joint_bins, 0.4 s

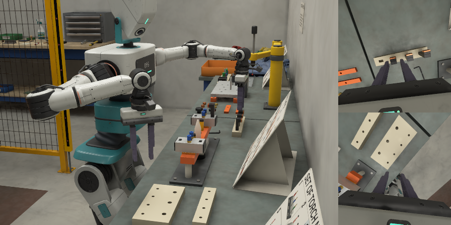R joints 122 97 -111 133 -85 100 93, 283 -387 136, 0 0 -100, -82 -57 0, 43. L joints 94 66 -94 90 -88 91 24, 475 415 107, -1 0 -100, 1 -100 0, 41. Torso joints 351. Base. Camera 774 -1536 649, -31 91 -28, 95 32 -1

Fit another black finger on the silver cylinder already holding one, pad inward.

128 128 128 128 128 128 128 85 116 128 124 125 123 114 136 81 128 128 128 128
